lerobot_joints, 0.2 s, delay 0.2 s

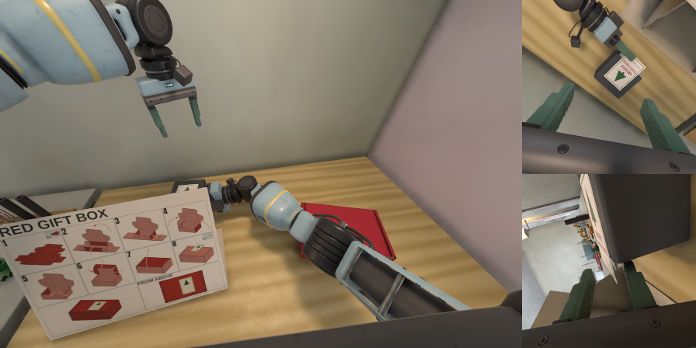R joints 74 -9 -55 35 117 -53 -1, 564 193 81, -2 97 -26, 0 -26 -97, 36. L joints 133 17 -102 56 111 -98 -110, 610 159 353, 0 -1 -100, -53 85 -1, 80. Torso joints 453. Base. Camera 168 -8 574, 73 -7 -68, -10 -100 0
{"right_j1.pos": 74.4, "right_j2.pos": -9.3, "right_j3.pos": -55.3, "right_j4.pos": 34.8, "right_j5.pos": 117.1, "right_j6.pos": -52.6, "right_j7.pos": -1.0, "right_grip.pos": 33, "left_j1.pos": 133.1, "left_j2.pos": 17.5, "left_j3.pos": -101.8, "left_j4.pos": 55.9, "left_j5.pos": 110.6, "left_j6.pos": -97.5, "left_j7.pos": -110.4, "left_grip.pos": 73, "t1.pos": 453.4, "forward.pos": 0.0, "left.pos": 0.0, "turn_left.pos": 0.0}

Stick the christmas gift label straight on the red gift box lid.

{"right_j1.pos": 74.4, "right_j2.pos": -9.3, "right_j3.pos": -55.3, "right_j4.pos": 34.8, "right_j5.pos": 117.1, "right_j6.pos": -52.6, "right_j7.pos": -1.0, "right_grip.pos": 28, "left_j1.pos": 133.1, "left_j2.pos": 17.5, "left_j3.pos": -101.8, "left_j4.pos": 55.9, "left_j5.pos": 110.6, "left_j6.pos": -97.5, "left_j7.pos": -110.4, "left_grip.pos": 73, "t1.pos": 453.4, "forward.pos": 0.1, "left.pos": 0.1, "turn_left.pos": 0.0}
